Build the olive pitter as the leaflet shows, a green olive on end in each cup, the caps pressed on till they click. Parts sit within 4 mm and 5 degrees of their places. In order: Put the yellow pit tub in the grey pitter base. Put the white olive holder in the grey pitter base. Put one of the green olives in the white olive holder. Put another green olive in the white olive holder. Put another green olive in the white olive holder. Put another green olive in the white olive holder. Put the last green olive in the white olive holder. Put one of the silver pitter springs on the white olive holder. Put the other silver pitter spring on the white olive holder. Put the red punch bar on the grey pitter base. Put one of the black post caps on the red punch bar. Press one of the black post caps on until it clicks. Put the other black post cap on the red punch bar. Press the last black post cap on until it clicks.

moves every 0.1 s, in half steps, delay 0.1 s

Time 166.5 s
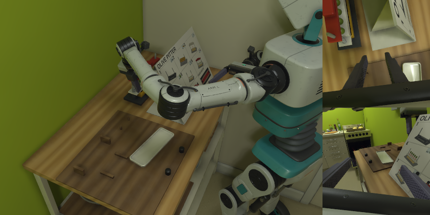C540 R569683500428516432435521573128e675713519 L487688492521594528586496450046e511632412

L548532393498502501500
L555530394498504501500e568546413
L561528400498502501500e575548421
L568526407499502503500e587546425
L575524410497502503500e596538430
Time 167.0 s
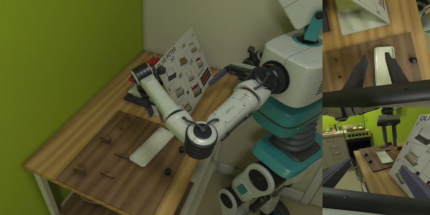C540 R569683500428516432435521573128e675713519 L502696464519594527586497448046e529645387

L580524417497502503500e600534442
L574524430495502504500e596528454
L565524446497502503500e587518465
L549524465496502501500e564508476
L533524479e540506487
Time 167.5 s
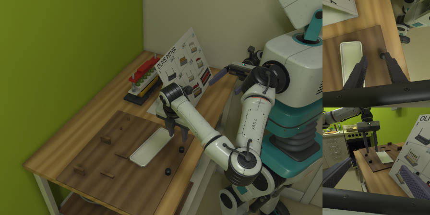C540 R569683500428516432435521573128e675713519 L522703444515596525585501447046e556654371

L515516490
L503506497500500500500
hold
hold
L499516503500500500488
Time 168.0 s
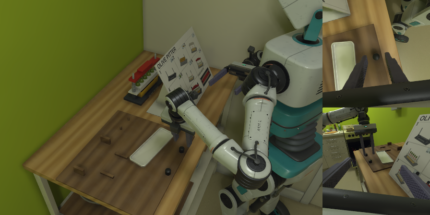C540 R569683500428516432435521573128e675713519 L525706443515596524585500447046e562655369

L497532503
L496540501
L498540501e503506501
L500536500e503510503
L500530500
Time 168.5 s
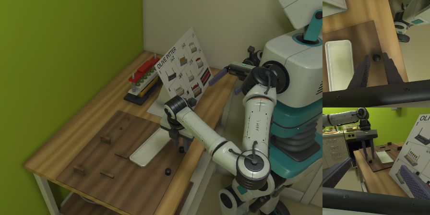C540 R569683500428516432435521573128e675713519 L524715443515596524585500447034e562655369

L500516500
hold
L500500500
hold
L500500500500500500477
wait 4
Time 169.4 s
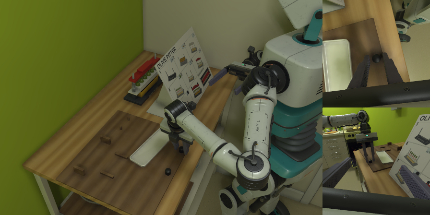C540 R569683500428516432435521573128e675713519 L524718443515596524585500447034e563656369

hold
L500496500
L500476504
L498454511498498501500
L494432530497492499500e457494512
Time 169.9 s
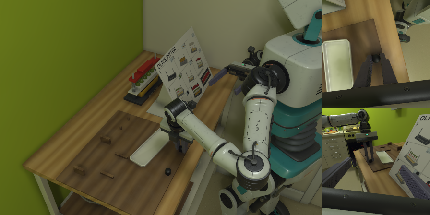C540 R569683500428516432435521573128e675713519 L524716443514596524585501447021e562655369

L491418550499486498500e437494521
L488414564500484500500e421484529
L486414571498482501500e406474541
L486414576498480501500e402468551
L486414576500480500500e408464558
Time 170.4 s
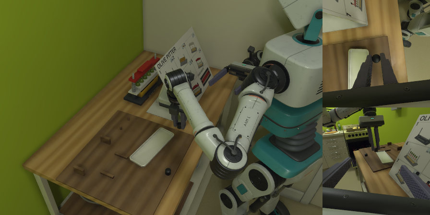C540 R569683500428516432435521573128e675713519 L521694457511597523591500458021e544651376

L486416578500480500500
L484420578500480500500
L483424581500478500500
L484424583500478500500
L485428587500478500500
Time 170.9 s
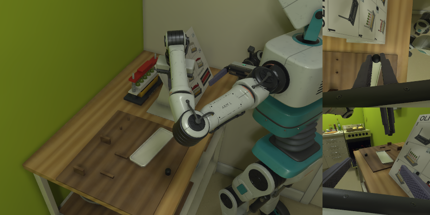C540 R569683500428516432435521573128e675713519 L517671479506597524597499477021e520638395

L484434589500476500500
L482440590501476502500
L482446594501476502500e476446590
L481454597501474502500
L480462601503472503500
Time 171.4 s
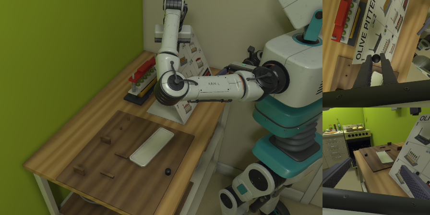C540 R569683500428516432435521573128e675713519 L513653504501597523600499499021e508623422

L479478604503472503500
L477494605503474501500
L477512605503474501500
L479526604503472503500e511484581
L479534604503472503500e515490582
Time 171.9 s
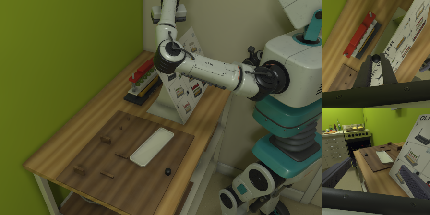C540 R569683500428516432435521573128e675713519 L508648529495597523597500522021e508614448

L478538602505474502500e517500581
L479554593505476502500e516512573
L481568582505478502500e515520563
L486576561505484502500
L491578538503492501500
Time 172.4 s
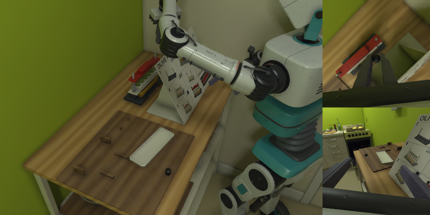C540 R569683500428516432435521573128e675713519 L503659557488597523589500546021e513614470

L494566517502496499500
L496548506
L498526501
hold
hold
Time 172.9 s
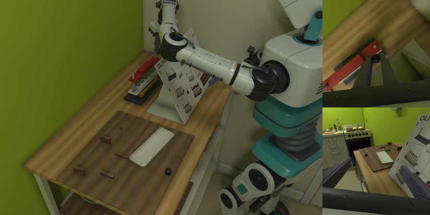C540 R569683500428516432435521573128e675713519 L501676564486596524585499552021e513621474

hold
L489500517
L478500534
L482506532
L489512521501500502500
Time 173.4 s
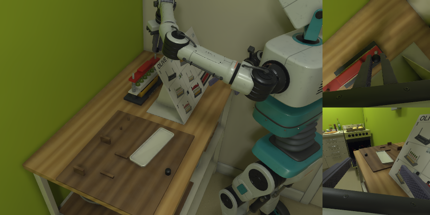C540 R569683500428516432435521573128e675713519 L499676568487596524586499552021e515621478

L493518509
L496520501
L498522501
L500524500
L502516499
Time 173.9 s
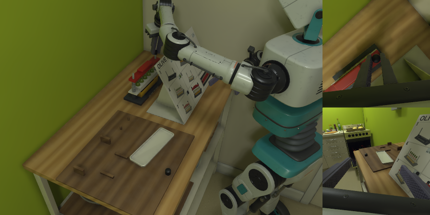C540 R569683500428516432435521573128e675713519 L497682571486596524586500552021e516623480

L500504500
hold
hold
L500500500500500500512
hold
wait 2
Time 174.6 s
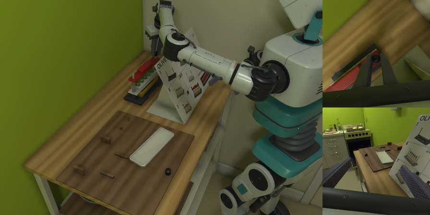C540 R569683500428516432435521573128e675713519 L497683571486596524586500552024e515624480

hold
hold
L500496500
L500484500
L501472502
L495472508
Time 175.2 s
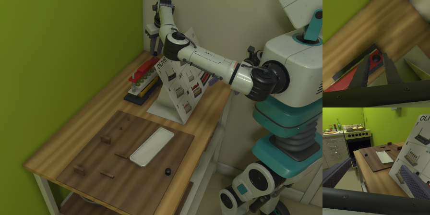C540 R569683500428516432435521573128e675713519 L497681571486596524586500552033e516624480

L491482516
L494492513
hold
hold
hold
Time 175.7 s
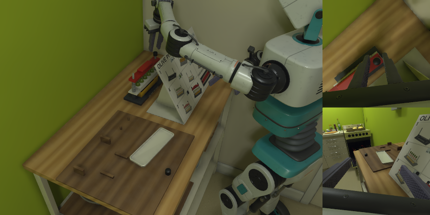C540 R569683500428516432435521573128e675713519 L496677573486596524586499552033e518622483

L500500500500500500467
hold
hold
hold
hold
hold
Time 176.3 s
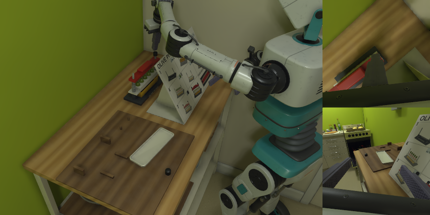C540 R569683500428516432435521573128e675713519 L496677573486596524586499552000e518622483

hold
L498508501
L498516501
L498520501
L499520503
L499528503
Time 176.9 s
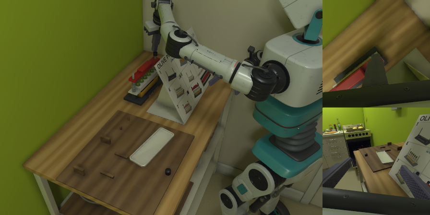C540 R569683500428516432435521573128e675713519 L495679573486596525586499552000e518623483

L499534503
L499536503
hold
hold
L500510500497500499533
L500488496
